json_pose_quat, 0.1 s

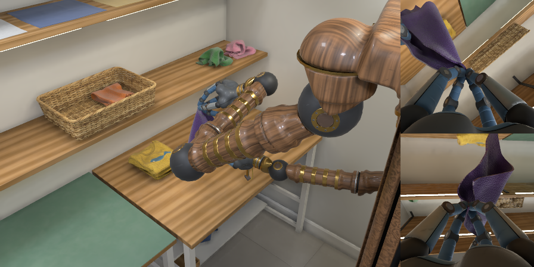R 664 -80 267, 100 7 1, -6 71 70, 2, tips 0 -10 180, 11 4 179, 0 12 181, -11 -2 183. L 694 -15 461, 82 24 -51, -26 97 4, 0, tips 0 6 181, 13 -5 179, 3 -13 184, -10 -3 181. Base. Camera -210 918 1196, 59 -59 -55, -72 -69 -3
{"right": {"position": [0.664, -0.080, 0.267], "rotation": [0.649, 0.245, 0.659, 0.292], "gripper": 0.002, "thumb": [0.000, -0.010, 0.180], "index": [0.011, 0.004, 0.179], "middle": [0.000, 0.012, 0.181], "ring": [-0.011, -0.002, 0.183]}, "left": {"position": [0.694, -0.015, 0.461], "rotation": [0.487, -0.104, 0.863, 0.081], "gripper": 0.000, "thumb": [0.000, 0.006, 0.181], "index": [0.013, -0.005, 0.179], "middle": [0.003, -0.013, 0.184], "ring": [-0.010, -0.003, 0.181]}, "base": [0.000, 0.000, 0.000]}

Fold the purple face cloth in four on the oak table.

{"right": {"position": [0.662, -0.080, 0.267], "rotation": [0.640, 0.211, 0.666, 0.320], "gripper": 0.000, "thumb": [0.000, 0.025, 0.155], "index": [-0.033, 0.000, 0.141], "middle": [0.000, -0.037, 0.139], "ring": [0.039, 0.000, 0.138]}, "left": {"position": [0.690, -0.005, 0.457], "rotation": [0.480, -0.085, 0.869, 0.084], "thumb": [0.000, -0.031, 0.154], "index": [-0.031, 0.000, 0.142], "middle": [0.000, 0.041, 0.139], "ring": [0.037, 0.000, 0.139]}}
